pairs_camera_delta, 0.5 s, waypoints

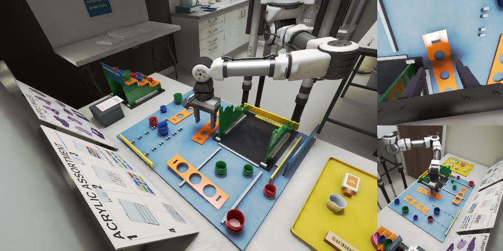R 67 -13 743, 9 75 65, -80 -34 50, 62. Base. Camera 554, -9 -75 -66

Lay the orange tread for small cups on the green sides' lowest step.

position x=+4 y=+33 z=+31 rotation rx=+0.3 ry=-0.3 rz=+0.2 | base forward=+0 left=+0 turn_left=+0.0
